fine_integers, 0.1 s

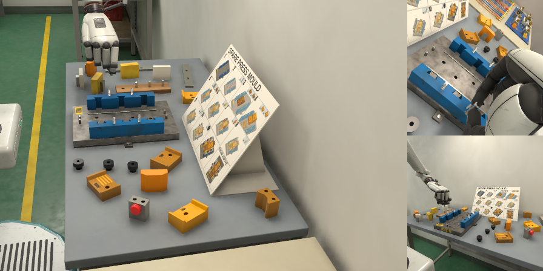R 485 139 131, 2 -5 -100, 14 -99 5, 0, tips 25 52 154, 26 78 156, 9 64 89, -15 60 80, -31 59 73. Base. Camera 409 -1280 750, 24 82 -52, 97 -25 6
48488,13867,13098,30812,2151,223,0,2471,5235,15422,2614,7758,15639,941,6359,8918,-1456,6031,8011,-3112,5911,7267,0,0,0

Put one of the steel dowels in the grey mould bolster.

46459,9652,13037,30569,-2942,-122,38,2557,5871,15169,2714,7093,15316,941,6371,8869,-1480,6020,8033,-3012,5850,7319,-9,-6,-2
